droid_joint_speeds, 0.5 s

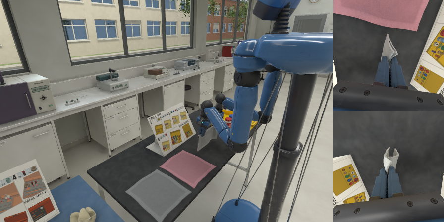R joints -25 -6 123 -4 -111 -66, 379 -88 159, 13 0 -99, -99 0 -13, 7. L joints -25 -6 124 -3 -111 -67, 379 91 158, 13 0 -99, 99 0 13, 8. Torso joints 816. Base. Camera -231 1095 832, 63 -67 -39, -74 -68 -3

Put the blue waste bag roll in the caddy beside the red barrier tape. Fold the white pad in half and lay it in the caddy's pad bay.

[0.00, 0.00, 0.00, 0.00, 0.00, 0.00, 0.95, 0.00, 0.00, 0.00, 0.00, 0.00, 0.00, 0.94, 0.000, 0.000, 0.000, 0.000]
